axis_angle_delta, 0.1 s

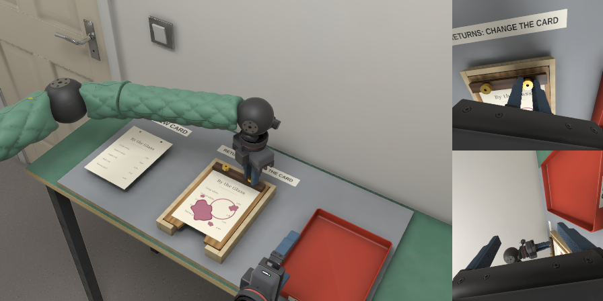R 770 -305 181, 93 34 -16, -15 -5 -99, 110. L 914 -17 79, 0 0 -100, -2 -100 0, 18. Base. Camera 331 -679 1026, 43 57 -69, 80 -60 0

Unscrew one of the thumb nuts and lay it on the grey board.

right position: 0.0 0.0 0.0
left position: -0.1 0.0 0.0; rotation: 0.00 0.00 1.00 29.5; gripper: 0.0
base: 0.0 0.0 0.0
